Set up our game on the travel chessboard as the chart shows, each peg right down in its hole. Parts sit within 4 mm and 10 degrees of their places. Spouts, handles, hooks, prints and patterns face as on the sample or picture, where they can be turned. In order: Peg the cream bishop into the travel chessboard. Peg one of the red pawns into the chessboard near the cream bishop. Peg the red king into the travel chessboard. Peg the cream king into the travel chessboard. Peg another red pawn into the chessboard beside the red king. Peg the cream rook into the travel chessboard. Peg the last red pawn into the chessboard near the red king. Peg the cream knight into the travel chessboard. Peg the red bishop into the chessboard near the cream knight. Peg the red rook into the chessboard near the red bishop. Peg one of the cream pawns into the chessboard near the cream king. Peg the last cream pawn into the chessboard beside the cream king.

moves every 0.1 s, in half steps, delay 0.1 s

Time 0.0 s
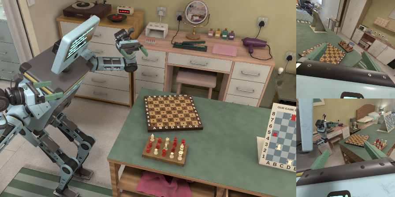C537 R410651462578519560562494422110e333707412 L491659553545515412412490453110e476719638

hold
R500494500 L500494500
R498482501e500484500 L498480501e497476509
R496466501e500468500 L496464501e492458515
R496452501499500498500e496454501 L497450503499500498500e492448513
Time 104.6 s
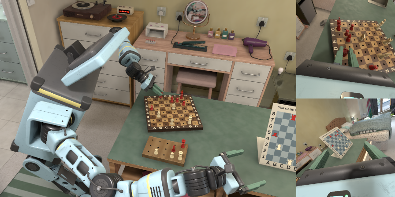C537 R592671379594508533531515406110e470692374 L527715542576561478472500404017e457662624

L500510500
L501512502
L501510502
L501510502
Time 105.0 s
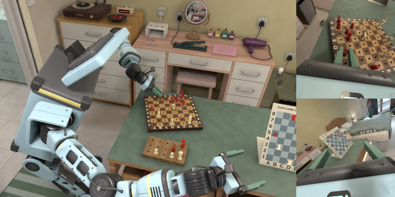C537 R592671378594508533531515406110e470692374 L527717542576561478472500404017e458663625

L501512502
L501512502
L501516502
L501518502
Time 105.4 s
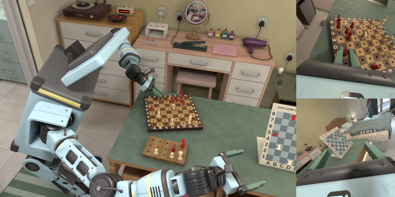C537 R592671378594508533531515406110e470692374 L527718542577560478472500404017e458665625

hold
hold
L501510502
L501504502501498504510
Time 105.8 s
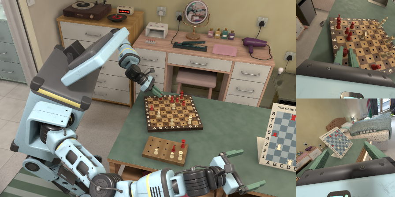C537 R592671378594508533531515406110e470692374 L527718542577560478472500404017e458665625

L501502502501498504508
hold
hold
L499496498
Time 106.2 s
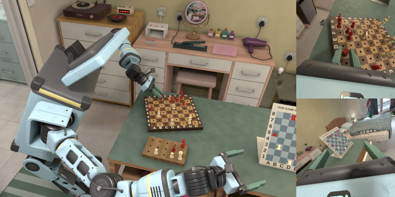C537 R592671379594508533532514406110e470692374 L527718543576561479473500404025e458664624

L500486500
L499474498e494484502
L500466492499502498500e496474495
L498464480499504498500e505476488
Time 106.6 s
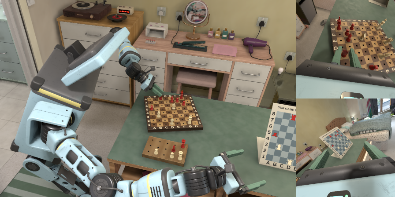C537 R592671379594508533531515406110e470692374 L527713542577560478472501404025e458661624

L495470454500506500500e525474472
L493474425500510500500e545470454
L491484403500512500500e560474440
L491490393499512498500e566476425
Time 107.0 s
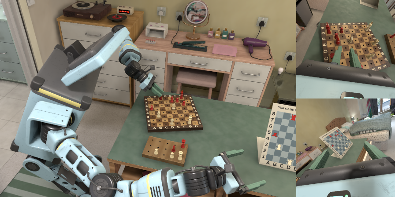C537 R592671379594508533531515406110e470692374 L526708530575560474467501406025e463656619

L489494387499514498500e566478415
L487496387499514498500e559480413
L488500389499514498500e554490410
L489500387499516498497e547494410
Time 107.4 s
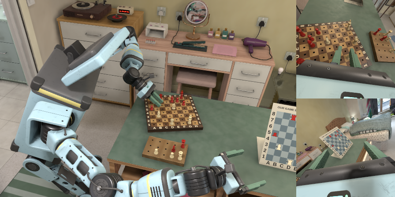C537 R592671379594508533531514406110e470692374 L523707502573559465456501410025e480651595

L490502389499516498500e541500410
L487502387498514499500e535500409
L487504387498514499500e529506405
L488504389499514498500e524510406
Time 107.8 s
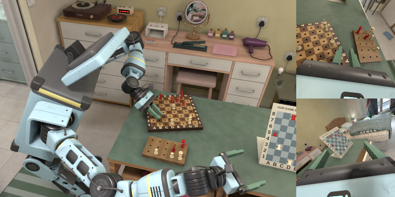C537 R592671379594508533531515406110e470692374 L520707477569558457447501415022e488651574

L488506389499514498500e518512408
L488506391498514499500e511510412
L489508395498514499500e506512417
L490508405499514498500e502514425
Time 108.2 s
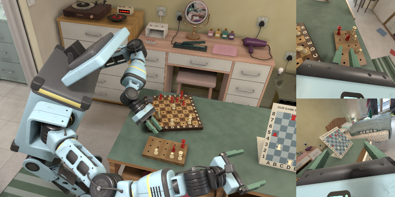C537 R592671379594508533531514406110e470692374 L517709452565557450438501422022e491653554

L491512424499510498500e501520435
L494514441498508499500e500518454
L497516466
L498518486
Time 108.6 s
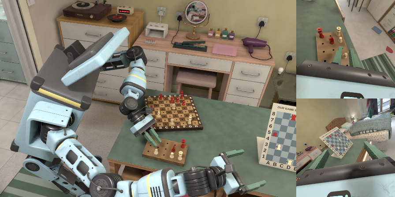C537 R592671378594508533531515406110e470692374 L516712439562557446433501425022e491656544

L501510496
L502506499
hold
hold
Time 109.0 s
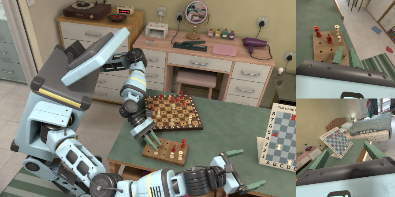C537 R592671379594508533531515406110e470692374 L516714438562556445433501426022e491659542

hold
L499508502500502500500
L499518502
L500524500
L500524500
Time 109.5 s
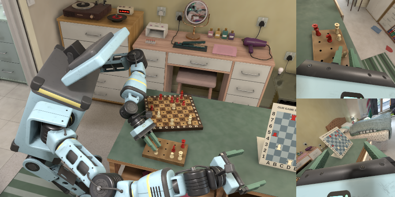C537 R592671379594508533531515406110e470692374 L515717438561556445433501426022e492661542

L500518500
L500512500
hold
L500502500
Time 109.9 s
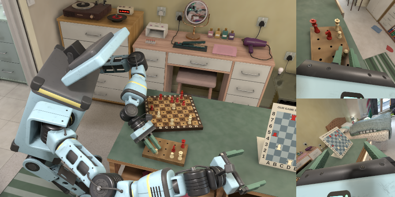C537 R592671379594508533531515406110e470692374 L516720438561556445433501426022e492663542

L500500500500500500479
hold
hold
hold
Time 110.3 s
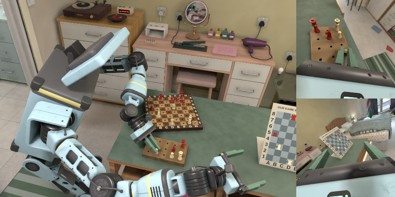C537 R592671379594508533531515406110e470692374 L516720438561556445433501426012e492663542

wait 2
L500488500e496484501
L501472502
L507456509
L517446522500498500500
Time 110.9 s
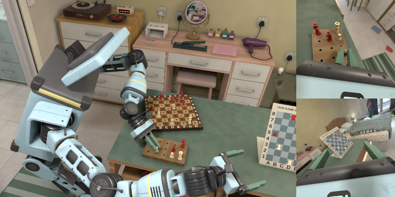C537 R592671378594508533531515406110e470692374 L516714439561556445433501426012e491659543

L535444544500494500500e493458543
L549450563500492500500
L558462575500492500500
L564472580500490500500e497488569
